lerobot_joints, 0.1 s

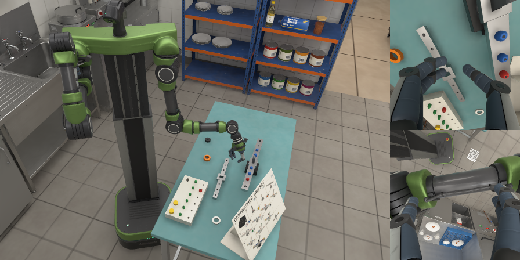R joints -4 81 128 -3 111 2, 253 -201 1659, 0 0 -100, 100 0 0, 126, tips 0 -75 146, 12 74 147, -12 74 147. L joints 75 -1 98 27 -68 135, 235 623 992, -2 0 -100, 84 55 -2, 27, tips 0 22 146, 12 -22 147, -12 -22 147. Torso joints 844. Base. Camera 1488 93 2451, -72 15 -68, 17 98 3
{"right_j1.pos": -4.4, "right_j2.pos": 81.1, "right_j3.pos": 128.3, "right_j4.pos": -3.0, "right_j5.pos": 110.6, "right_j6.pos": 2.4, "right_grip.pos": 100, "right_thumb_x.pos": 0.0, "right_thumb_y.pos": -74.9, "right_thumb_z.pos": 145.6, "right_index_x.pos": 11.5, "right_index_y.pos": 73.6, "right_index_z.pos": 146.7, "right_middle_x.pos": -11.5, "right_middle_y.pos": 73.6, "right_middle_z.pos": 146.7, "left_j1.pos": 75.0, "left_j2.pos": -1.0, "left_j3.pos": 98.5, "left_j4.pos": 26.6, "left_j5.pos": -68.3, "left_j6.pos": 134.6, "left_grip.pos": 21, "left_thumb_x.pos": 0.0, "left_thumb_y.pos": 22.0, "left_thumb_z.pos": 145.6, "left_index_x.pos": 11.5, "left_index_y.pos": -21.7, "left_index_z.pos": 146.9, "left_middle_x.pos": -11.5, "left_middle_y.pos": -21.8, "left_middle_z.pos": 146.6, "t1.pos": 844.1, "forward.pos": 0.0, "left.pos": 0.0, "turn_left.pos": 0.0}

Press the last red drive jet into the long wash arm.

{"right_j1.pos": -4.3, "right_j2.pos": 81.1, "right_j3.pos": 128.4, "right_j4.pos": -2.9, "right_j5.pos": 110.6, "right_j6.pos": 2.3, "right_grip.pos": 100, "right_thumb_x.pos": 0.0, "right_thumb_y.pos": -74.8, "right_thumb_z.pos": 145.6, "right_index_x.pos": 11.5, "right_index_y.pos": 73.6, "right_index_z.pos": 146.8, "right_middle_x.pos": -11.5, "right_middle_y.pos": 73.6, "right_middle_z.pos": 146.8, "left_j1.pos": 65.8, "left_j2.pos": -9.0, "left_j3.pos": 106.3, "left_j4.pos": 26.0, "left_j5.pos": -67.2, "left_j6.pos": 136.7, "left_grip.pos": 22, "left_thumb_x.pos": 0.0, "left_thumb_y.pos": 21.8, "left_thumb_z.pos": 145.2, "left_index_x.pos": 11.5, "left_index_y.pos": -22.2, "left_index_z.pos": 146.9, "left_middle_x.pos": -11.5, "left_middle_y.pos": -22.2, "left_middle_z.pos": 146.6, "t1.pos": 844.1, "forward.pos": -0.1, "left.pos": 0.0, "turn_left.pos": 0.0}
